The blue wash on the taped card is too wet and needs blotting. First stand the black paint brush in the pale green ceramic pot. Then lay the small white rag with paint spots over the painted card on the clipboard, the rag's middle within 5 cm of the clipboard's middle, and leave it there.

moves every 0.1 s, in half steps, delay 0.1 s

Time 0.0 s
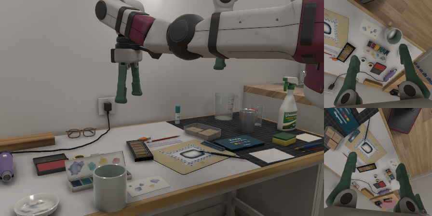C512 R549517489500600500473500404100e603435496 L480535441500600500473500404100e515494394

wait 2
R501500503500504500500
R504502506500510500500
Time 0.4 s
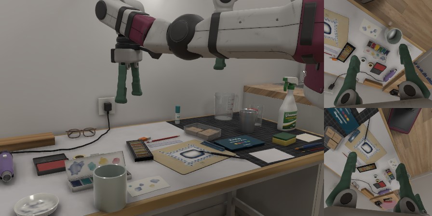C512 R549517489500600500473500404100e603435496 L480535441500600500473500404100e515494394

R507506510500516500500
R508508515498522499500
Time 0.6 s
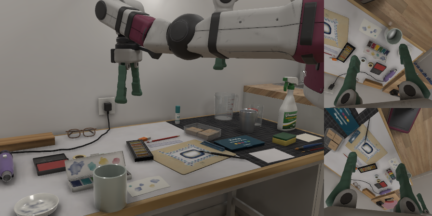C512 R550517490500600500468500405100e604436497 L480535441501600500473500404100e515494394

R511510518498528499500
R514512522499534502500
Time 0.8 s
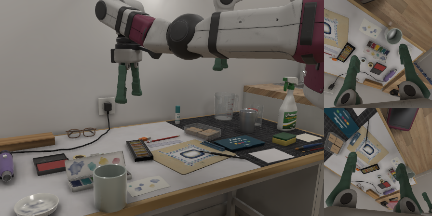C512 R551518491500600499459499409100e605439500 L480535441500600500473500404100e515494394

R515516525499540502500
R516522527500546500500
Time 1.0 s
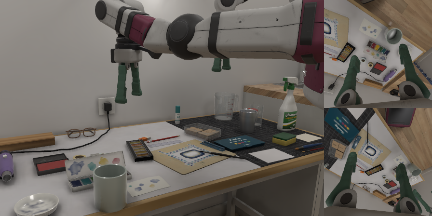C512 R552519493499600499450498413100e607441502 L480535441500600500473500404100e515494394

R516526532500550500500
R516528532498556499500
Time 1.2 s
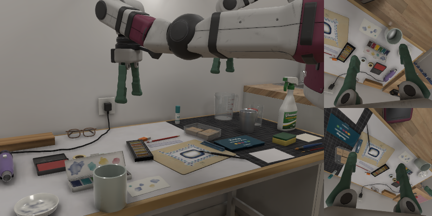C512 R554523497498600498432498427100e611448509 L480535442500600500473500404100e515494394

R516534532498560499500
R515540534500564500500
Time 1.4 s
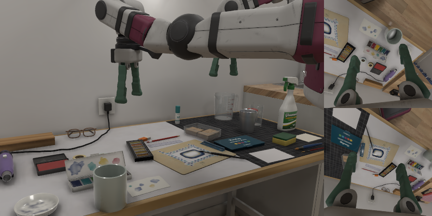C512 R556525500498600497421497439100e613451511 L480535441500600500473500404100e515494394

R515544534500570500500
R514548531500572500500
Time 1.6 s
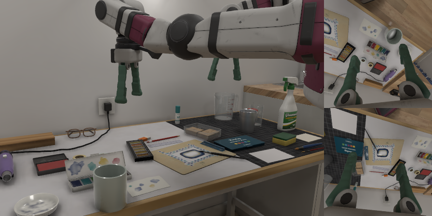C512 R557530504497600497408496460100e615458515 L480535442500600500473500404100e515494394

R513552528500574500500e517574525
R512556526500578500500e518578519
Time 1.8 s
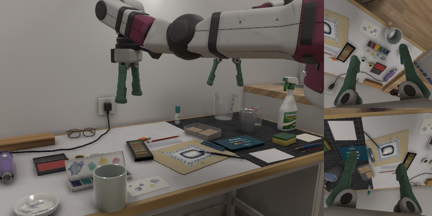C512 R559537508496600498400496494100e619471520 L480535442500600500473500404100e515494394

R510558522500578500500
R507560519498578499500
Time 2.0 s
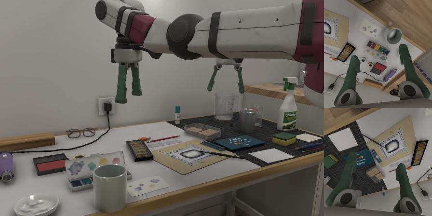C512 R560543511496600499403496525100e621480522 L480535442500600500473500404100e515494394

R505560513498580499500
R505562509500578500500
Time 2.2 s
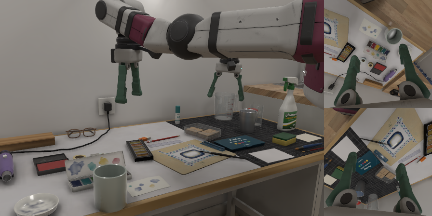C512 R561549513495600499411496546100e621486523 L480535441500600500473500404100e515494394

R503560503500576500500
R500558500498574499500
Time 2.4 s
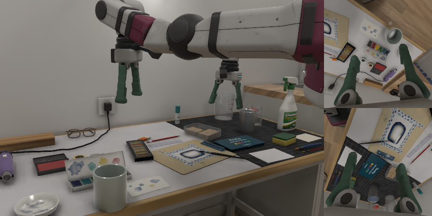C512 R562558514495600500434497575100e623499523 L480535442500600500473500404100e515494394

R497554497498572499500
R497552492498568499500
